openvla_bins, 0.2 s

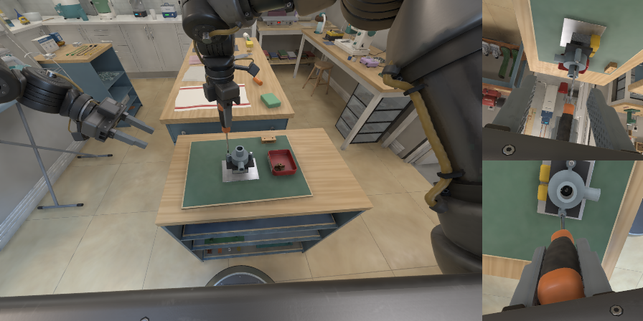R -47 -124 488, 2 64 77, 48 67 -57, 29. L -274 -68 463, 75 40 53, -5 -76 65, 52. Base. Head -2 50. Camera 568, 0 -65 -76

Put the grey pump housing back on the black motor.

128 131 132 128 128 128 0 128 128 128 128 128 128 121 128 128 128 128 128
